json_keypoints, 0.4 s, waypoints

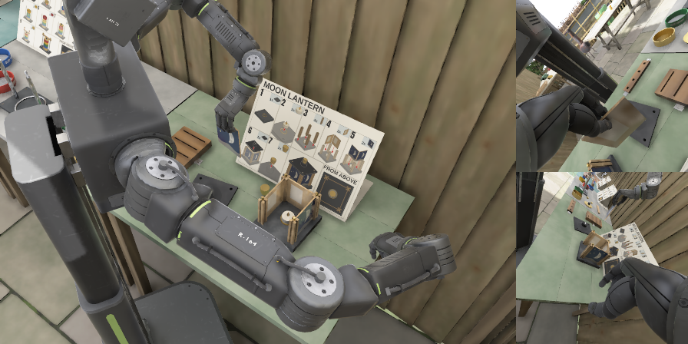R 504 -362 1054, 0 0 -100, -3 100 0, 18, tips 12 17 105, 13 61 105, 5 36 62, -8 33 55, -18 33 50. L 349 178 1072, 0 -3 -100, 98 22 -1, 0, tips 14 -33 105, 19 -45 106, 4 -45 104, -10 -43 102, -23 -42 91. Base. Camera 18 -743 2020, 27 59 -76, 91 -41 1
{"right": {"points": [503.7, -361.9, 1173.8, 504.4, -380.7, 1053.8, 503.2, -342.3, 1053.9], "thumb": [12.5, 17.4, 104.6], "index": [12.8, 60.9, 105.2], "middle": [5.5, 36.2, 62.4], "ring": [-8.4, 33.3, 54.9], "little": [-18.1, 33.0, 50.2]}, "left": {"points": [349.1, 181.5, 1191.7, 359.1, 179.7, 1071.8, 339.6, 175.4, 1071.9], "thumb": [14.1, -33.3, 104.5], "index": [19.3, -45.2, 105.7], "middle": [3.8, -44.7, 104.5], "ring": [-10.2, -43.4, 102.3], "little": [-22.5, -41.9, 91.3]}, "base": [0.0, 0.0, 0.000]}

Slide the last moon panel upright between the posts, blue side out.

{"right": {"points": [503.6, -362.7, 1174.0, 504.3, -381.5, 1053.9, 503.1, -343.1, 1054.1], "thumb": [12.6, 17.3, 104.6], "index": [12.7, 61.0, 105.3], "middle": [5.4, 36.2, 62.0], "little": [-17.9, 33.0, 50.3]}, "left": {"points": [379.1, 21.7, 1189.7, 386.6, 13.5, 1069.8, 366.6, 13.4, 1070.2], "thumb": [14.9, -49.2, 98.2], "index": [17.3, -34.6, 101.2], "middle": [3.1, -42.4, 102.8], "ring": [-10.2, -42.6, 101.6], "little": [-22.3, -41.3, 91.0]}}
